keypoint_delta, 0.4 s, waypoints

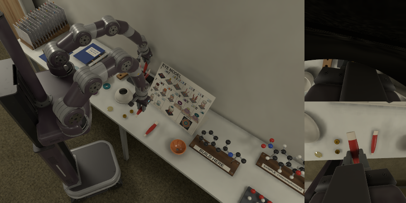R -22 1142 808, 0 100 1, 86 0 -50, 25. L 4 1131 1218, 16 96 23, 80 1 -60, 21. Base. Camera 1275, 3 80 60, 100 -4 0

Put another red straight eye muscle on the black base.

R500500500507500496493500504 L499507500494499504507499495 B500500500
